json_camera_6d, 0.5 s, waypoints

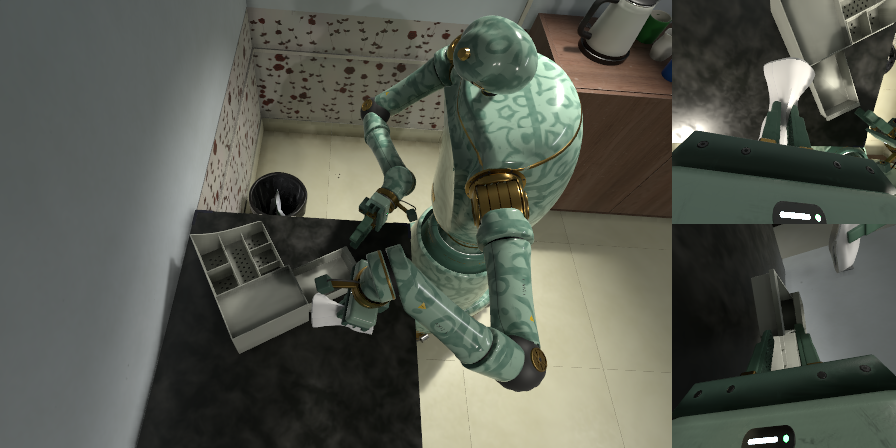R 49 41 1082, -59 74 -32, -3 -42 -91, 30. L 16 167 835, -33 44 84, 19 -84 51, 10. Camera 1795, 6 -51 -86
{"right": {"position": [0.049, 0.041, 1.082], "rotation": [0.809, 0.526, -0.264, -0.025, -0.417, -0.909], "gripper": 0.030}, "left": {"position": [0.016, 0.167, 0.835], "rotation": [-0.926, -0.329, -0.188, 0.194, -0.838, 0.511], "gripper": 0.010}}

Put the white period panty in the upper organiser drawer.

{"right": {"position": [-0.001, -0.050, 1.105], "rotation": [0.869, 0.447, -0.213, -0.012, -0.410, -0.912], "gripper": 0.031}, "left": {"position": [0.003, 0.109, 0.913], "rotation": [-0.919, 0.020, -0.394, -0.228, -0.841, 0.490], "gripper": 0.005}}
